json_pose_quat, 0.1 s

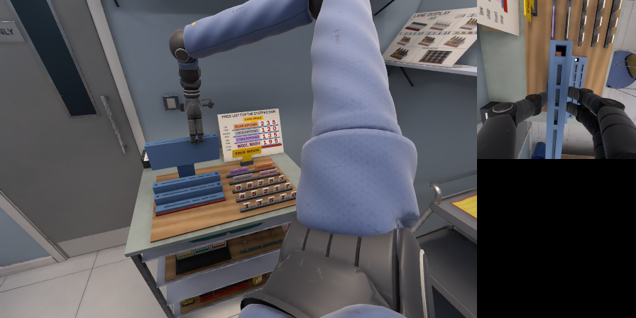R 710 -524 1148, 3 3 -100, -83 56 -1, 28, tips 0 -24 176, 15 26 177, -15 26 178. Base. Head -51 33. Camera 111 -76 1516, 52 -65 -55, -78 -62 0
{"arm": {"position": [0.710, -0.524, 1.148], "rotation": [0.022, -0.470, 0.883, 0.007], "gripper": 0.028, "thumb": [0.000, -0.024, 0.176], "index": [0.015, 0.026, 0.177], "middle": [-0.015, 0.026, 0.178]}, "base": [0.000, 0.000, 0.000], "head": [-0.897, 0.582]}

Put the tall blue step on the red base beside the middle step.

{"arm": {"position": [0.711, -0.513, 1.138], "rotation": [0.030, -0.469, 0.883, 0.016], "gripper": 0.013, "thumb": [0.000, 0.001, 0.165], "index": [0.015, 0.005, 0.170], "middle": [-0.015, 0.005, 0.170]}}
